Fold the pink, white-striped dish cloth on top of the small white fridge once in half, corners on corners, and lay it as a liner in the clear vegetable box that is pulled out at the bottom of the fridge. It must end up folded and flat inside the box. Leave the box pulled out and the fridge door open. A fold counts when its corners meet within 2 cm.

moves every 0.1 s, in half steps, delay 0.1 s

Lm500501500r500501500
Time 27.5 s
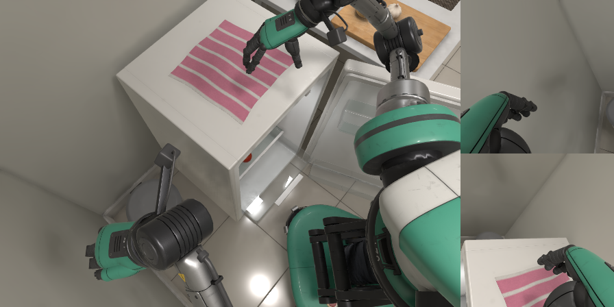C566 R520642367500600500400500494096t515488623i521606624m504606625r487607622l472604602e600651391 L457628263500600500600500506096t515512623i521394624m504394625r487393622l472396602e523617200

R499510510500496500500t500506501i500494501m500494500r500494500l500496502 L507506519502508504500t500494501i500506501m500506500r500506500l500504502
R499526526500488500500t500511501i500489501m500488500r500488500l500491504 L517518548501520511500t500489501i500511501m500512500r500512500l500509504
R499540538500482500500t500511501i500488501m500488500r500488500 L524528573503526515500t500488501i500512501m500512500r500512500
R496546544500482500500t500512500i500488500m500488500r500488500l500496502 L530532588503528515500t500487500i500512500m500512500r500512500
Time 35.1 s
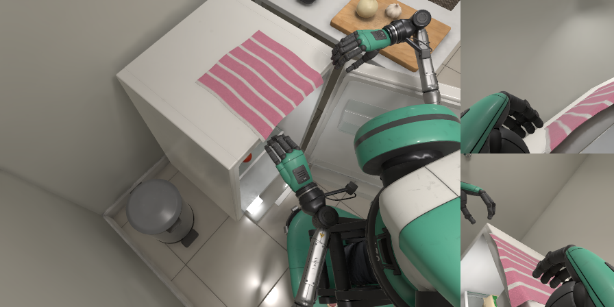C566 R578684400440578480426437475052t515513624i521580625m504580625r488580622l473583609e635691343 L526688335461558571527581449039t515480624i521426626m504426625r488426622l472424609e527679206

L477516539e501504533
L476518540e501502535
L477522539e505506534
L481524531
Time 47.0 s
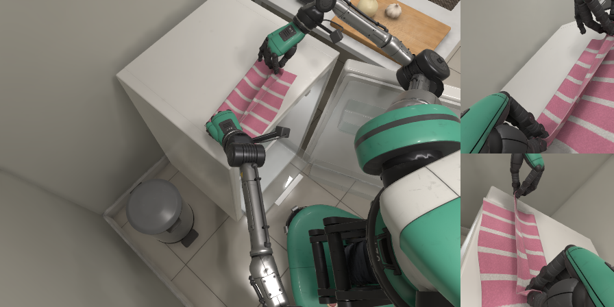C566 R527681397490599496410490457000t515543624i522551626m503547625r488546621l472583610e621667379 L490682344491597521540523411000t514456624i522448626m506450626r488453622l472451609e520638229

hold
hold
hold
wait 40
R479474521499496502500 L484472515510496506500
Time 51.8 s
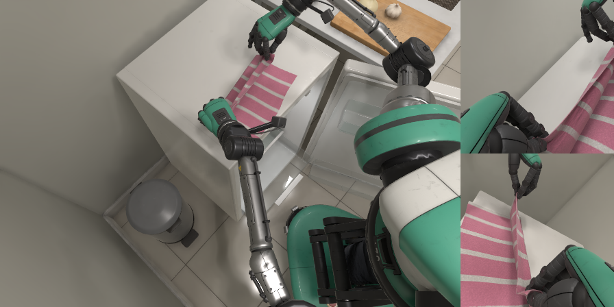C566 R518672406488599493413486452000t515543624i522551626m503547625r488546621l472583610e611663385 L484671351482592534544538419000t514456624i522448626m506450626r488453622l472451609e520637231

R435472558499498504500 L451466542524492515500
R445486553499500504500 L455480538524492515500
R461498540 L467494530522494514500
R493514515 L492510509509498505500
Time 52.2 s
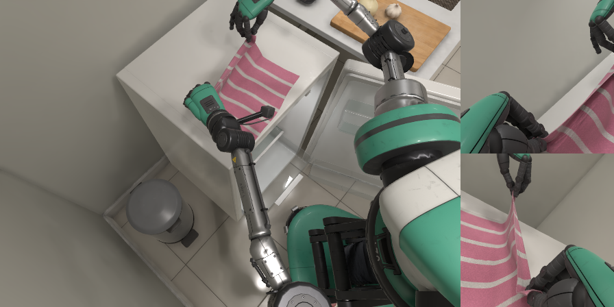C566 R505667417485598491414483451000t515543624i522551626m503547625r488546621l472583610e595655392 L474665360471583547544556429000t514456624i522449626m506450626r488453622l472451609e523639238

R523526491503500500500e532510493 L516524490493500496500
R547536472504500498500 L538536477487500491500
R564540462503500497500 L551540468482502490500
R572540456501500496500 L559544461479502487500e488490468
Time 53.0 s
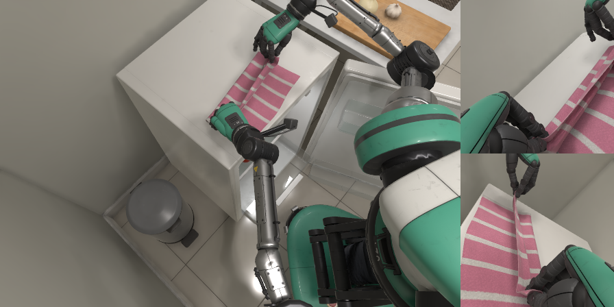C566 R525680406488599494414487451000t515543624i522551626m503547625r488546621l472583610e614664384 L492680350482594530549535420000t514456624i522448626m506450626r488453622l472451609e520641231

R516504490 L511506491
R504502498
hold
hold
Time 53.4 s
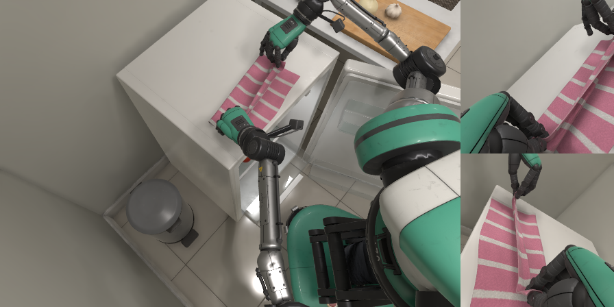C566 R528682404489599494414488451000t515543624i522551626m503547625r488546621l472583610e618666381 L495682348485596525550529418000t514456624i522448626m506450626r488453622l472451609e520642231

hold
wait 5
R528510495494504513500 L507508498505496504500
R550520490488508526500 L514520499510492506500
R559524487484510534500e551560428 L518524497512490508500
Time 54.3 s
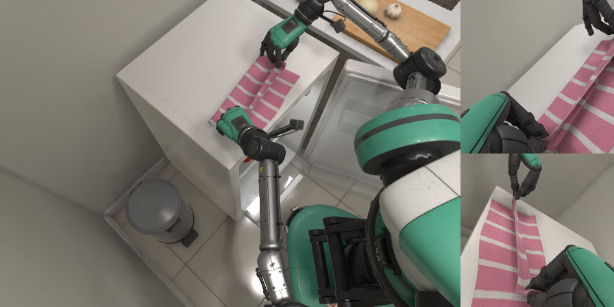C566 R530682403486599492414484452000t515543624i522551626m503547625r488546621l472583610e620668379 L496682348484595526550531419000t514456624i522448626m506450626r488453622l472451609e520642230

R552524489484510531500 L517524496510490506500e499542492
R536522492489506519500 L512520495506494505500e501544493
R519518493 L508518494e501534493
R510512495 L504514493
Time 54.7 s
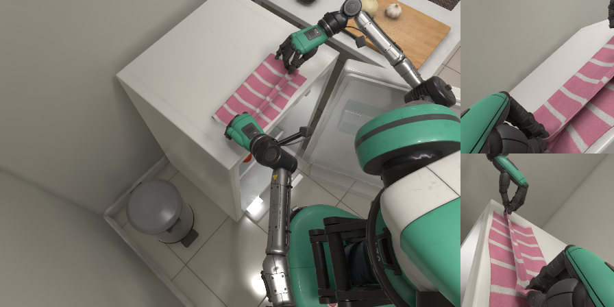C566 R539687401465592483417461460000t515543624i522551626m503547625r488546621l472583610e629680365 L500687348478592532553539425000t514456624i522448626m506450626r488453622l472451609e520650228

R508510497t506540474r500501501 L502512494500498500500t507459474i495527486m499512493
R507506498t504528485i497483492m502498497r499507501l500498500 L501504496t505472485i497517492m499504496r499494501l498494501
R506500500t501500497i499505499m500513500r499514501l500496500 L500500494t502500497i499495499m499490500r499486501l498484501
R506496500t500479501i500520500m499527502r499524500l500494499 L500496494t500522501i499481500m498481500r499478501l499478500
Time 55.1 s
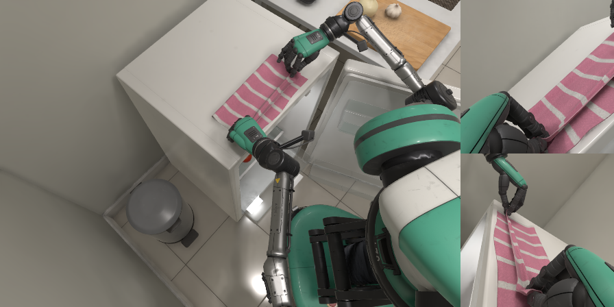C566 R540689400465592483417461460000t515543624i522551626m503547625r488549622l472583610e630681364 L501690347478592532553539425000t514456624i522448626m507450626r487451622l472450610e520653228

R506496500t499474501i498520499m501522500r500517500 L500496494t501527501i499479499m499479500r500478500l502479499
R506496500t500477502i498518499m501515500 L503496497t500523501i499482499m499484499r501488499l503491499
R504496501t500491500i499507499m501504499r501506499 L503496497t500509500i500493499m499493500r501494498l501494499
R504496501t500498500 L503496497t500501500i500499500
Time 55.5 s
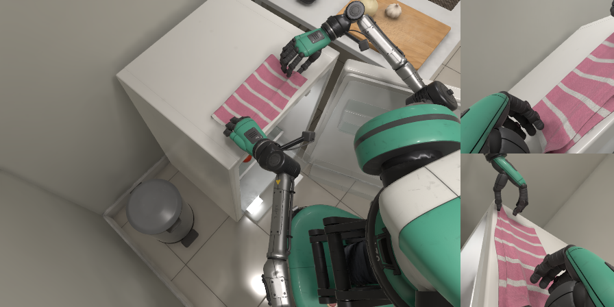C566 R541689400465592483417461460036t515521624i521573625m504573625r487570622l472576609e630680363 L501689346477592531554539425036t515479624i521427625m504428625r487427623l472426609e520653227

Rr500503500 L503496497r500499500
R503498500 L504496498m500501500
R504496501 L503496497
R504496501 L503496497
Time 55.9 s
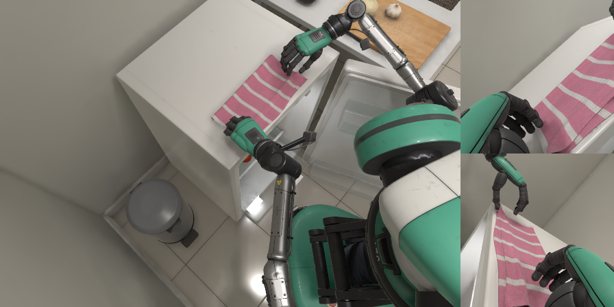C566 R542688401465592483417461460040t515519624i521574625m504574625r487574622l472576609e630680363 L501688345477592532554539425039t515480624i521426625m504426625r487425622l472423609e520652226

R506496502 L504496495
R515494507 L509494487
R522486511 L514488478
R525460511 L517462477
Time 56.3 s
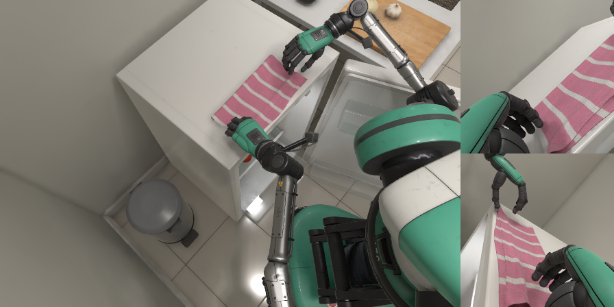C566 R544687402465592483417461460040t515519624i521574625m504574625r487574622l472576609e630680363 L502688344477592532554539425039t515480624i521426625m504426625r487426622l472423609e519652225

R521438510501498498500 L511438478
R500448506505490494500 L488440474503494503500e494468476
R480472502509482489500 L463458466505488504500
R467486501512478486500e478462544 L440474459506486505500
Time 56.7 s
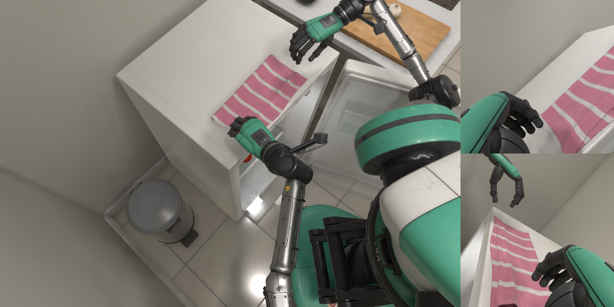C566 R547678404467593484418463457040t515519624i521574625m504574625r487574622l472576609e630676367 L503677338476592532555540427039t515480624i521426625m504426625r487426622l472423609e518648220

R464492499512476486500 L426482455506486505500
R462496499512478486500 L415490451506486505500
R460498497512478486500 L410494449506486508500e500504457
R459500496512478486500 L407500449506486508500e501504462
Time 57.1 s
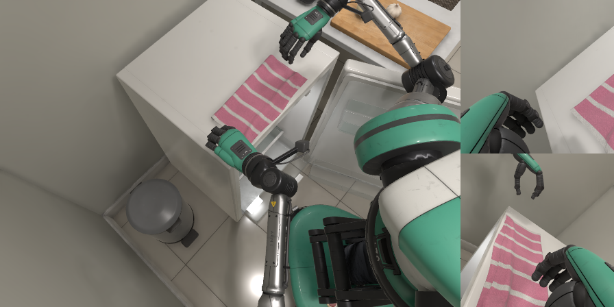C566 R540676404479597487423476441040t515519624i521574625m504574625r487574622l472576609e623668377 L488673329469589533560546435039t515480624i521426625m504426625r487426622l472423609e517648211

R459504496512478486500 L407502452506486505500e502508467
R460504497512478486500 L411504453506486505500e504512474
R464504499512476486500 L419504457506486508500e504514480
R470502498512478486500 L431502464506486508500e503512487
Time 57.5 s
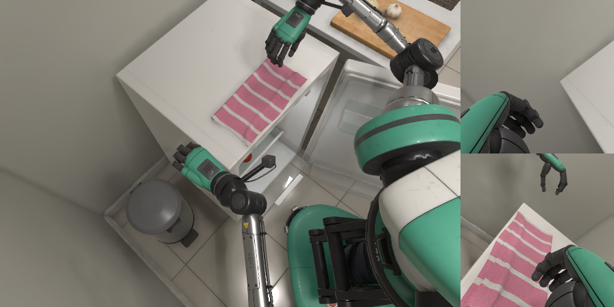C566 R532677403491599493433489427040t515519624i521574625m504574625r487574622l472576609e614662385 L468673318461586534564551443039t515480624i521426625m504426625r487426622l472423609e518649204

R476502498510480488500 L447504470506486505500
R486500498507486492500 L470500482505490504500
R496500499 L490498494
hold
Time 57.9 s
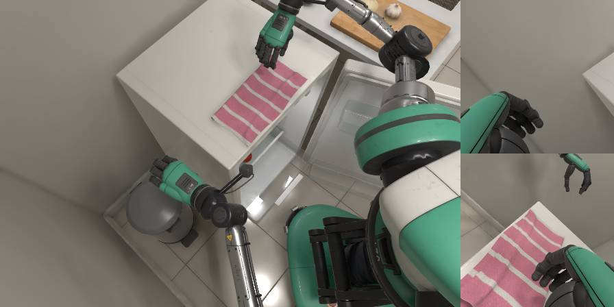C566 R527677403500600500444500417040t515519624i521574625m504574625r487574622l472576609e606656389 L456674312455583533567556452039t515480624i521426625m504426625r487426622l472423609e518652202

hold
hold
hold
R511522496500506500500
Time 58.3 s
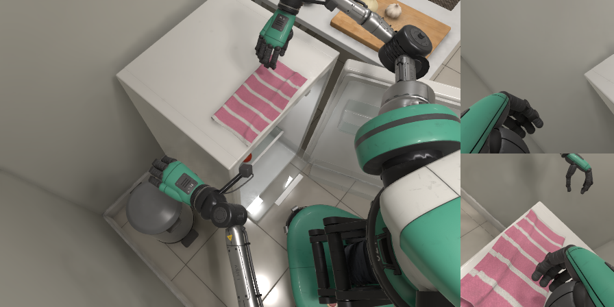C566 R527677403500600500444500417040t515519624i521574625m504574625r487574622l472576609e606656389 L456673312454582533567557452039t515480624i521426625m504426625r487426622l472423609e518652202

R521544494500510500500
R525550495499512502500
R521546494499510502500
R514536496500506500500
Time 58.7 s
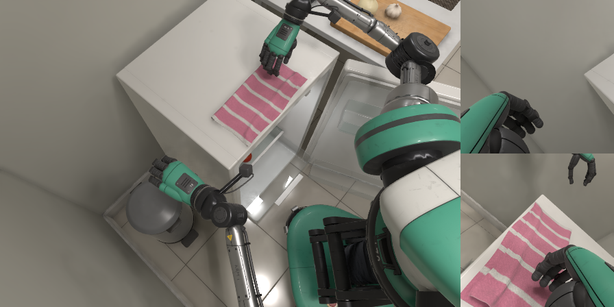C566 R531686402500600500438500422040t515519624i521574625m504574625r487574622l472576609e612660386 L456673312454582533567557452039t515480624i521426625m504426625r487426622l472423609e518652202

R504526498
R500518500e501512496
R500512500e498516496
Re497512497
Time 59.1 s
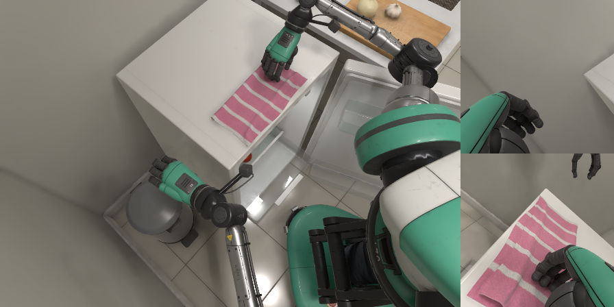C566 R532691402500600500437500423040t515519624i521574625m504574625r487574622l472576609e614663384 L456673312454582533567557452039t515480624i521426625m504426625r487426622l472423609e518652202

R500504500t500504500m500499500r500496500l500495500
Rt501509499i500497500m500498500
Rt501514497i500494499m500497499
Rt501512498m500497500r500498500
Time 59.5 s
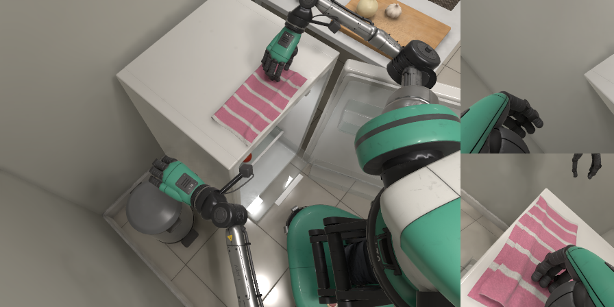C566 R532691402500600500437500423034t515524624i521573625m504573625r487571622l472572609e614664384 L456673312454582533567557452039t515480624i521426625m504426625r487426622l472423609e518652202

R500504500t501512497i500494499m500495499r500497500l500498500
R498504499t502522492i500487497m500492498r500497500l500497500
R497506497t504532484i499480494m500488497r500497500l501497500
R497504497t503527486i499482494m500490497r500496500l501496500
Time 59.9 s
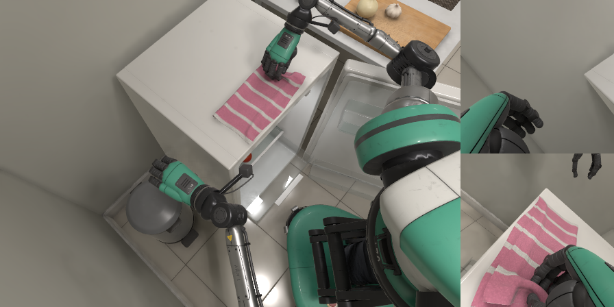C566 R531692401500600500437500423003t517545618i521562622m504565623r487568622l472569609e614664384 L456673311454582533567557452039t515480624i521426625m504426625r487426622l472423609e518652202

R497502497t503519490i499485495m500492498r500495500l500495500
R497502495t503519490i500483495m500494499r500495500l500495500
R497502495t503520489i500481494m501493499r500496500l500496500
R495504496t503521488i500480493m501492498r500496500l500496500
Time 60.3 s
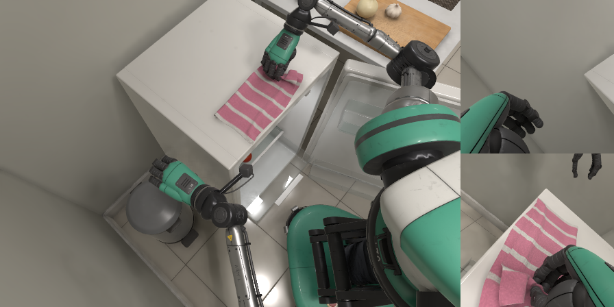C566 R531692400500600500437500423000t517550617i521562624m504558622r487562622l472564609e614664384 L456673312454582533567557452039t515480624i521426625m504426625r487426622l472423609e518652202

R495504496t503522487i499479492m501492498r500496500l500496500
R497504495t503523486i499478491m500492497r500496500l500496500
R497506495t503524486m500491497
R497506495t503524485i498477490r500498500l500498500
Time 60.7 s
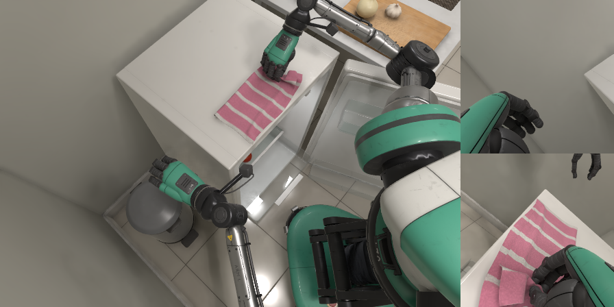C566 R530692400500600500437499423000t519550618i523561624m504556623r487557622l472559609e614664384 L456673312454582533567557452039t515480624i521426625m504426625r487426622l472423609e518652202

R498506496t502524485i495477491m501493497r500498500l500498500
R498506496m501493497r500498500
R495506496t502525484i494476490r500498500l500498500
R495506496i496475489m500492496r500498500
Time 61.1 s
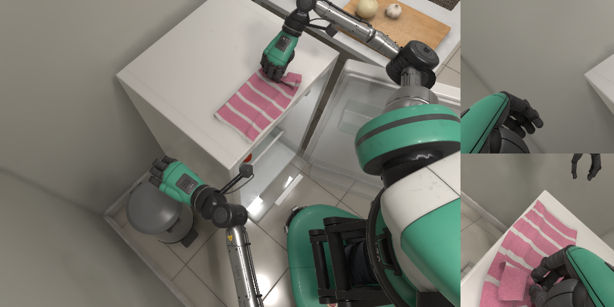C566 R529692399500600500437499423000t519551618i524561625m504554623r487555622l472557609e613664384 L456673311454582533567557452039t515480624i521426625m504426625r487426622l472423609e518652202

R497506497l500498500
Rt502526483
R500504500t503525484i497474489
R500496500
